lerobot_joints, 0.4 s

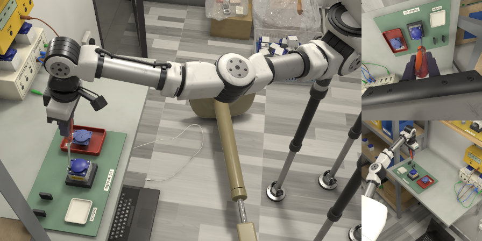R joints -16 99 72 32 -78 -98 10, 968 4 259, 17 -2 -99, 42 91 6, 22. Torso joints 679. Base. Camera 883 662 1066, -18 -59 -79, -96 29 0
{"j1.pos": -16.4, "j2.pos": 99.1, "j3.pos": 71.8, "j4.pos": 32.4, "j5.pos": -77.6, "j6.pos": -97.8, "j7.pos": 9.5, "grip.pos": 20, "t1.pos": 679.5, "forward.pos": 0.0, "left.pos": 0.0, "turn_left.pos": 0.0}

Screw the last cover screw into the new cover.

{"j1.pos": -16.9, "j2.pos": 98.4, "j3.pos": 69.5, "j4.pos": 33.4, "j5.pos": -75.8, "j6.pos": -98.2, "j7.pos": -42.4, "grip.pos": 0, "t1.pos": 679.0, "forward.pos": 0.0, "left.pos": 0.0, "turn_left.pos": 0.0}
